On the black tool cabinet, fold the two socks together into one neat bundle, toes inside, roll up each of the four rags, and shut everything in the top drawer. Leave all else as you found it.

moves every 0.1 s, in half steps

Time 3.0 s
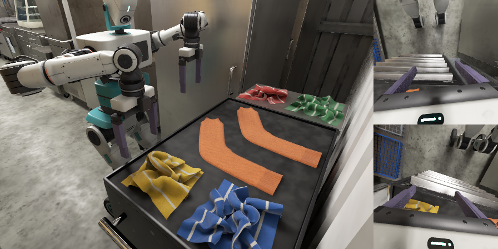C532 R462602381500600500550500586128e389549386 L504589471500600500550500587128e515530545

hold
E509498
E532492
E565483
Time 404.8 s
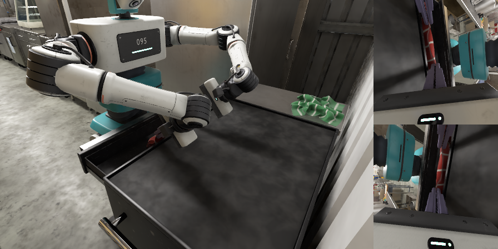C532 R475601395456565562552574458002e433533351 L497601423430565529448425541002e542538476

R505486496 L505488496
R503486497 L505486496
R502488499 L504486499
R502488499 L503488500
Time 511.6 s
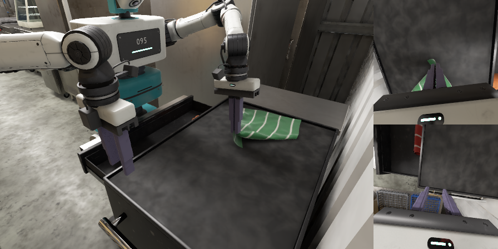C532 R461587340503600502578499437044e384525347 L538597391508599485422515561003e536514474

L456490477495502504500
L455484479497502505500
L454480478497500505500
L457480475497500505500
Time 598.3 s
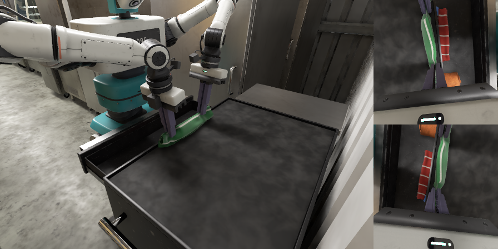C532 R486598389510598516578502438005e412517348 L513597424487598487422498562005e541501499

hold
hold
R486496508e491490502 L486494508
R471492518501500502500 L471490515
R455492524 L458492521501500502500
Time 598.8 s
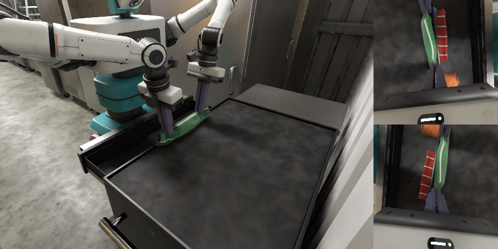C532 R483597391510598516578502438005e410516348 L510596426487598487422498562005e540500500

R446498525503500503500 L449498526
R445510524 L445512524503500503500e487484493
R447526520503500503500 L445526521503500503500
R453538515503500503500 L453540515503500503500
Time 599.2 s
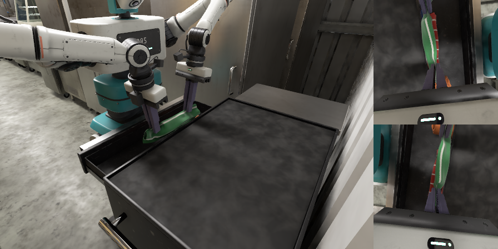C532 R471599396509598517578504438005e402518347 L498599431485598488422496562005e537497498

R462548510503500503500e483516495 L462548510503500503500
R471556505503500503500 L469554507
R474560503 L475560504501500504500
R471560503 L474562503
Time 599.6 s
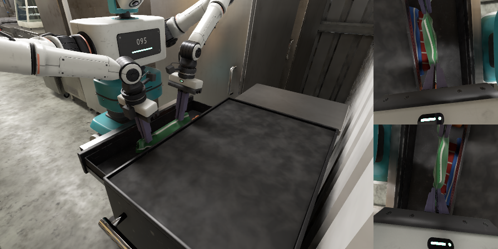C532 R464611397507598519578506438005e399523346 L491611432483598490422493562005e536500489

R471558505 L473558504
R470556511 L472554513e474504449
R471554518e498540494 L469554519e469500448
R468550523e496542495 L468550523e474508454
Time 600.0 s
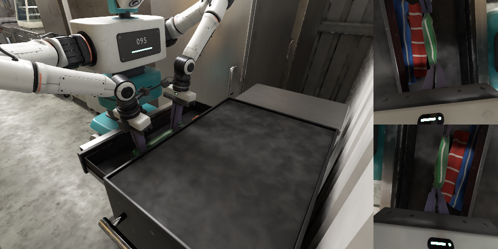C532 R457624400507598519578506438005e398530344 L484623435483598490422493562005e531502478

R466544525e493542495 L467544526e490524465
R475532520e493536498 L476532522e504530479
R486520511501500502500e496526498 L486520511e507526489
R494512505 L494510505e505514496
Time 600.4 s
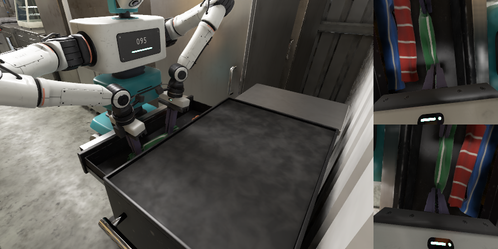C532 R452631404507598519578506438005e396537344 L479631439483598489422493562005e531507473

Le502506499
hold
hold
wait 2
R500504497 L502500499
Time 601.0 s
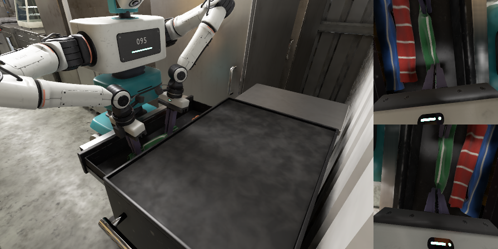C532 R452631404507598519578506438005e396538344 L479631439483598489422493562005e531508473

R502504496500500500500 L505500496499500498500
R505502493499502498500 L506500495e501504502
R508502491 L508500494500500497500e511510507
R511502491497500500500 L509500492497500497500e515514509
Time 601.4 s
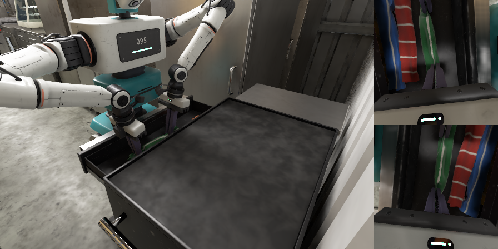C532 R452631404508598519578506438005e396538344 L480631438484598489422494562005e532509473

R509502492496500498500 L508502494e513512507
R507502492 L506500495499500498500e507508505
R505504493 L505500496
L503500497
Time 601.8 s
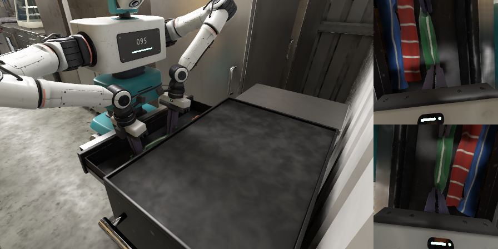C532 R454631402509598517578504438005e396538344 L481631437485598488422496562005e534510475

hold
R502502499
hold
R499502498500500500510 L500502500500500500510
R496502501500500500504 L495500504500500500504
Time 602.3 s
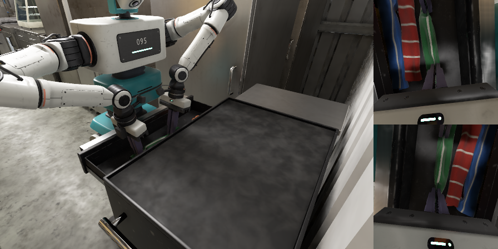C532 R454631402509598517578503438005e396538344 L482631437485598488422496562005e534510475

R492502506501500502517 L491500508501500502518
R489500509503500503500 L488500510503500503500
R488498510503500503528 L486498511503500503528
R489498509503500503500 L489496509503500503500
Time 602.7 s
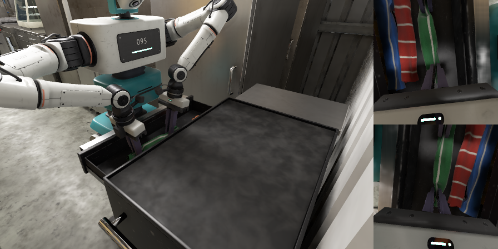C532 R452631404508598518578505438011e396538344 L480631439484598489422494562008e534511474

R492496506504500505523 L494496505503500503536
R497490503504500505500 L497492503504500505500
R502482499504500505500 L499482498504500505500
R503464497504500505500 L505462496504500505500
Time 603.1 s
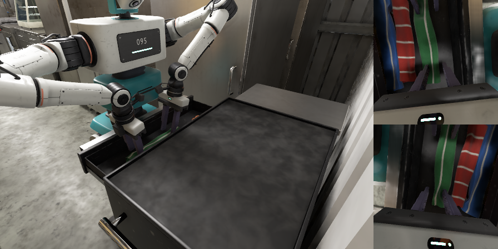C532 R451629405504598521578510438044e395537344 L478629440481598491422490562044e535510476

R506446495504500505500 L506446495504500505500
R509438495504498505500 L508438494504500505500
R512436493504498505500e501466504 L509436492504502505500
R512434490 L512434490
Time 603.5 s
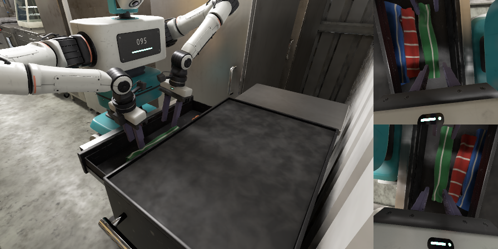C532 R453616403501597523578514439044e394531344 L480615438477597494423486562044e538506486

R512436490501500502500 L512436490501500502500
R511446491 L511446491
R509458492501500502500 L509460492501500502500
R506478495 L506478495
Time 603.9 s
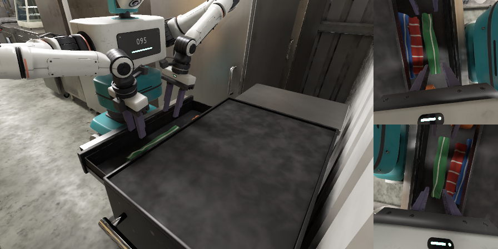C532 R455603401500597524577515439044e392526345 L482603436476597494423485562044e540503493

R502494499
hold
hold
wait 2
R500502500
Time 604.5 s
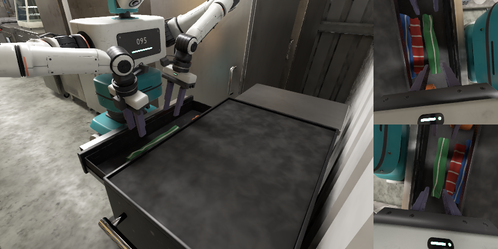C532 R456603401500597524577515439044e393526345 L483603436476597495423485562044e540503493

hold
hold
hold
B496500500
B486500500
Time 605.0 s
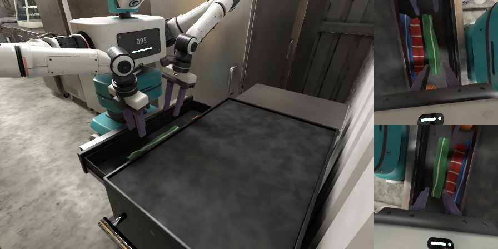C532 R455603401500597525577515439044e392526346 L483603436476597495423484562044e539503493

B471500500
B457500500
B448500499
B444500499
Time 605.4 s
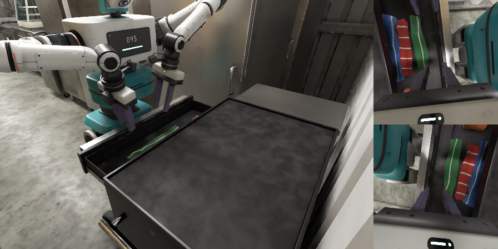C532 R442603412500597525577516439044e379526356 L469603447476597495423484562044e526503504

B445500500
B450500500
B460500500
B474500500
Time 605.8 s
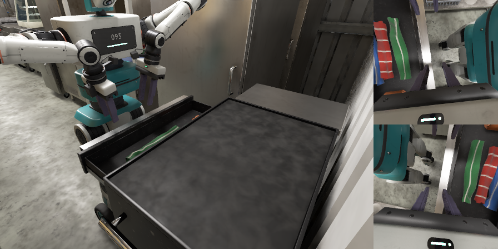C532 R424603426500597524577515439044e361526370 L451602461476597494423485562044e509503517

B490500500
hold
hold
hold
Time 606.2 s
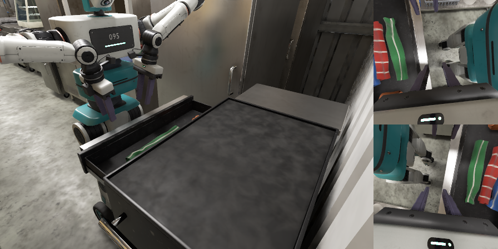C532 R423603427500597524577515438044e359526371 L450603462476597495423485562044e507503519

hold
hold
hold
L497502503499500498492
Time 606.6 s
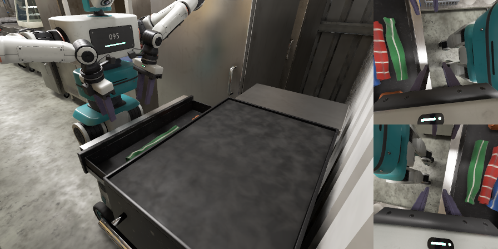C532 R423603427500597524577515439044e359526371 L450603462476597495423485562044e507503519

L494506505499500498479
L492512506497500497500
L492516506496498495468
L494520505496500495500
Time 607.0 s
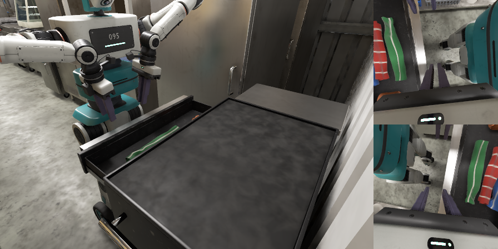C532 R422603427500597524577515439044e359526371 L448605463479597493422488562009e505502518

L494522505497500497491
L495526504497500497500
L498528501496500495500
L500536500495500494500
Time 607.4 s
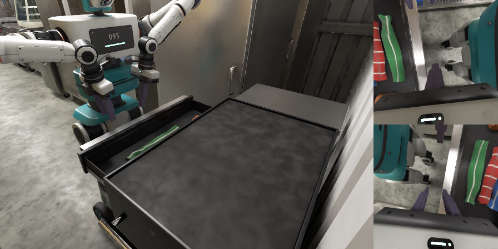C532 R422603427500597524577515439044e359526371 L447611464482598490422492562000e503502514

L503544497494500492500
L503542497494500492500e477494465
L505534496494500492500
L506522495494500492500
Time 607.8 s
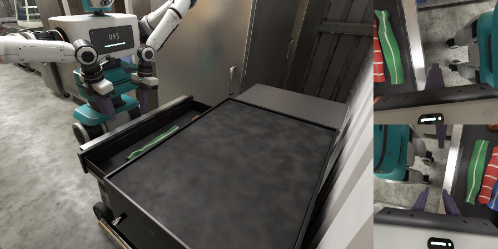C532 R422603427500597524577515439044e359526371 L448619463488598486422499562000e499501506

L508514494494500492500
L509508492495500494500
L508504494496500495500
hold
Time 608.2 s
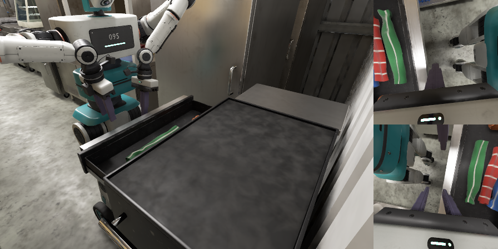C532 R422603427500597524577515439044e359526371 L450622462492598482422505562000e497501504

L503500500
hold
hold
L503500497
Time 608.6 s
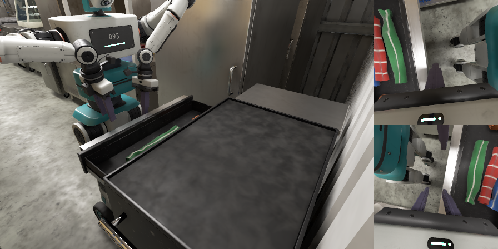C532 R422603427500597524577515439044e359526371 L450622462492598482422505562000e497501504

L505500496
L508500494
L511500491499498498500
L512500490
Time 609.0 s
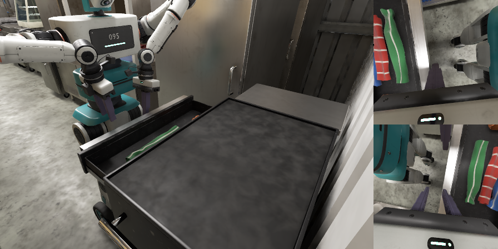C532 R422603427500597524577515439044e359526371 L452622461493598482422506562000e498501504

L516500487499500498500
L519500485
L528500477497500497500e500498503
L531500475e500498503
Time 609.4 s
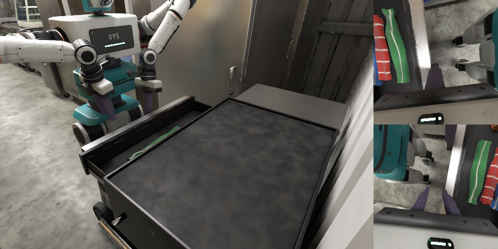C532 R422603428500597524577515439044e359526371 L455622458493598481422506562000e499501505

L534500472496500495500
L537500470
L540500467
L544500465497498497500
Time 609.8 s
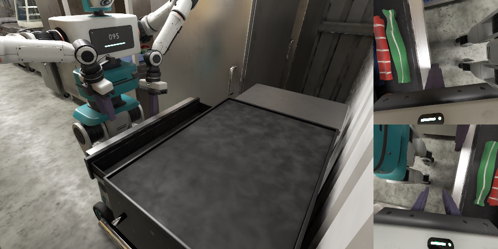C532 R422603427500597524577515439044e359526371 L462622453494598480422508562000e500503506

L545500464e518518509
L546500465496498495500e526528513
L546500465
L546500465497500497500
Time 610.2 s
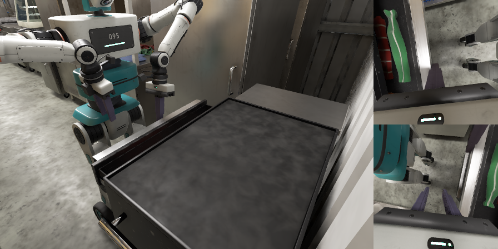C532 R422603427500597524577515439044e359526371 L470622445496598479422510562000e505508508

L546498465497500497500
L543498468
L543498470496498495500
L540498473
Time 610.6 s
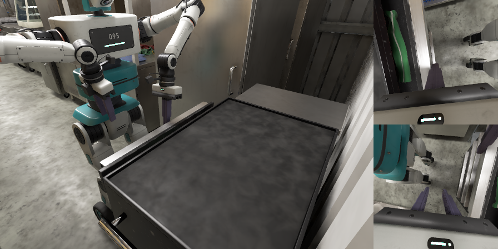C532 R422603427500597524577515439044e359526371 L478622439497597478422512562000e507512509

L538498474
L535498477499498496500
L532498479
L526498484
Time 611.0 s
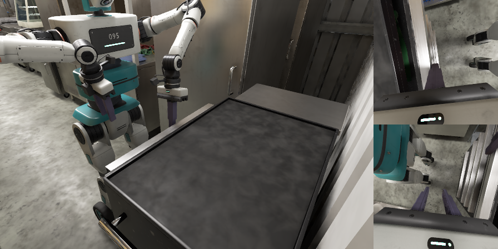C532 R422603427500597524577515439044e359526371 L484622434498597477422513562000e507514508

L520498489
L513498494
hold
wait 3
L509498498
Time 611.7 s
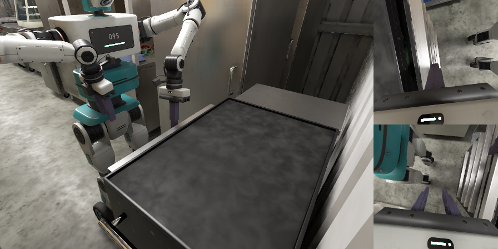C532 R422603427500597524577515439044e359526371 L486622433498597477422513562000e508515508

L512498496
L517498492
L518498491
L517498492
